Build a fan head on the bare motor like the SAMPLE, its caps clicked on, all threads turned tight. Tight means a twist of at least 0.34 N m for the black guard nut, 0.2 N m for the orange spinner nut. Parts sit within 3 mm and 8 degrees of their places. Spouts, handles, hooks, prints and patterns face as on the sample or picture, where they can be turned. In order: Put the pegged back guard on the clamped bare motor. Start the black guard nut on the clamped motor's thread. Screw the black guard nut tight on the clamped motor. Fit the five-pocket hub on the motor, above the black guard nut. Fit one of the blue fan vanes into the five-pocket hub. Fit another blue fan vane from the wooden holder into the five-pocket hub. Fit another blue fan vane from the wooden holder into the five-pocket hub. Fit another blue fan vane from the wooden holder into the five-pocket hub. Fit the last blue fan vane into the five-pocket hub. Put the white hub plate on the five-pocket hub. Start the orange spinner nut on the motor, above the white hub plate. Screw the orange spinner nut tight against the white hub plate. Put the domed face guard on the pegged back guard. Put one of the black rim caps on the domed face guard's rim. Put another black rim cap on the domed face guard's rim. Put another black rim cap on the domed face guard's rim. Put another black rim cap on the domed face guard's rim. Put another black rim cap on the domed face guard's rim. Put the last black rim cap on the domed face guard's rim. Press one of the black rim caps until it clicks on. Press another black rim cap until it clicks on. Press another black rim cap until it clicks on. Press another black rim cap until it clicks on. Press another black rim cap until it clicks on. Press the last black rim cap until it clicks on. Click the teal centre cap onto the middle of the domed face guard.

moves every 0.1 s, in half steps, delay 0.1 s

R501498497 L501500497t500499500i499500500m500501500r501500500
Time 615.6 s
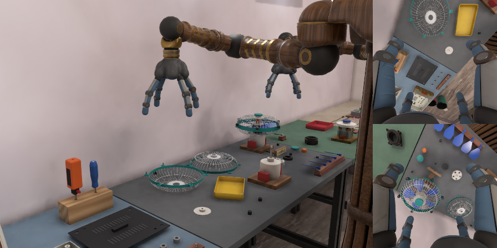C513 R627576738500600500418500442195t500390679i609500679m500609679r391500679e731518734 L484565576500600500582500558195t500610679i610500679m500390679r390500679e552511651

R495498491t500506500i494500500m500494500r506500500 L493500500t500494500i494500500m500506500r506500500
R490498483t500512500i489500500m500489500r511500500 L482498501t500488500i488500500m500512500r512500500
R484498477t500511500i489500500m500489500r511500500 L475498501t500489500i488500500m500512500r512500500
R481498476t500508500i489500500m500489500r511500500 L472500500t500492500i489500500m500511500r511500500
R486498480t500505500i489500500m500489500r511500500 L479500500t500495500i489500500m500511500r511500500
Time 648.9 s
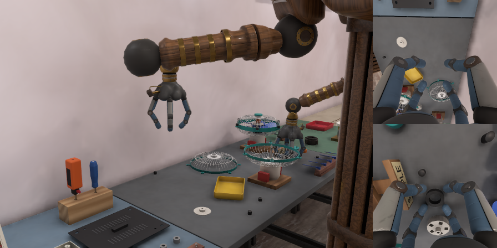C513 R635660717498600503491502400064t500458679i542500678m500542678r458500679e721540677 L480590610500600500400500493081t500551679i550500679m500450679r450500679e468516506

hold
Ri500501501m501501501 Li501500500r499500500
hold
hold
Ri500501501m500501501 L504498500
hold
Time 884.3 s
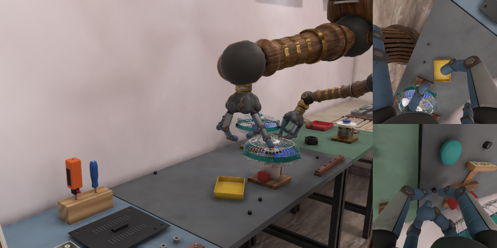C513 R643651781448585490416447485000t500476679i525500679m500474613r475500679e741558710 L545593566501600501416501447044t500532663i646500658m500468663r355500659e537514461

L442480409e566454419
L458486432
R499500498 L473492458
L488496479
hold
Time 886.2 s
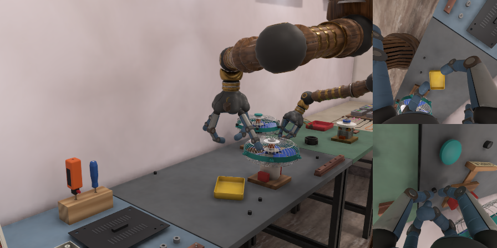C513 R643651781448585491416448485000t500489675i525500679m500474613r475500679e741558710 L535590550501600500416501446044t500532663i646500657m500468663r354500657e550507447

Rt500521481
Rt500517485
Rt500517479
Rt500515481
Rt500512484
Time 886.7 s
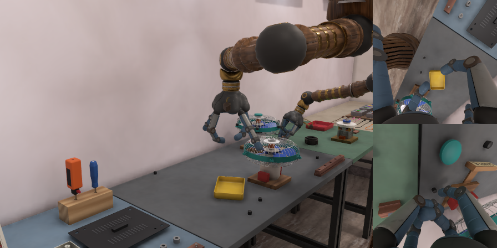C513 R643651781449585491416448485000t500519649i525500679m500477613r475500679e741558710 L535590550501600500416501446044t500532663i646500657m500468663r354500657e550507447

Rt500511484
hold
hold
Rt500511485m500497501
hold
R503498501
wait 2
Rt500511484
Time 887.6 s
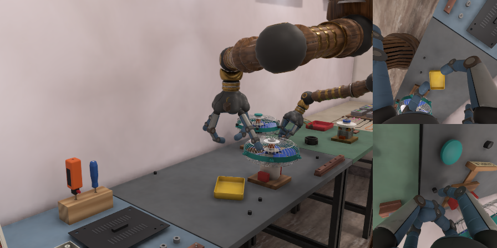C513 R643651781448585491416448485000t500520647i525500679m500477612r475500679e741558710 L535590550501600500416501446044t500532663i646500657m500468663r354500657e550507447

hold
R501500497
R495506496t500511485
R488516495t500511485
R483526494t500511485
R480532493
R484526496
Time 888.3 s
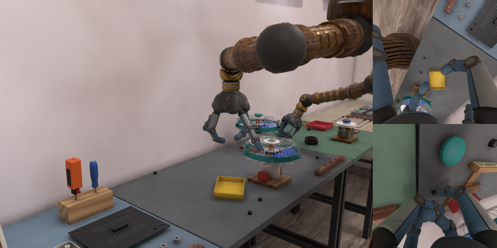C513 R640656780448585490416448485000t500519649i525500679m500476611r475500679e738560710 L535590550501600500416501446044t500532663i646500657m500468663r354500657e550507447

R489516497t500512485
R494506497t500511484
hold
Rt500511484
Rt500511485
Rt500511486i492500500r508500500
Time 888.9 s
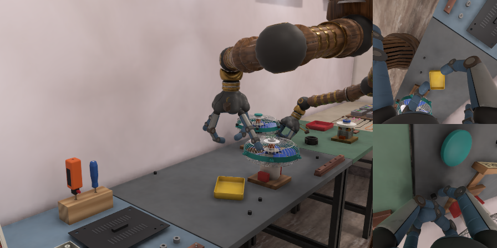C513 R637660780448585491416448485000t500520647i525500679m500477612r475500679e734562710 L535590550501600500416501446044t500532663i646500657m500468663r354500657e550507447

hold
R502498499i492500500r508500500
Ri495500500r505500500
hold
Rt500511484i496500499r503500499
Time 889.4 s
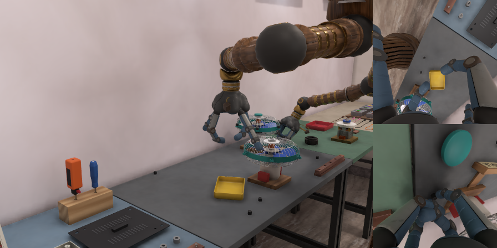C513 R637659780448585491416448485000t500520647i517500680m500477612r484500680e734562710 L535590550501600500416501446044t500532663i646500657m500468663r354500657e550507447

Ri495500498r505500498
Rt500511485i494500497r506500497
Rt500511486i493500496r507500496
Rt500511485r508500495
Rt500511485i492500495
Rr509501495
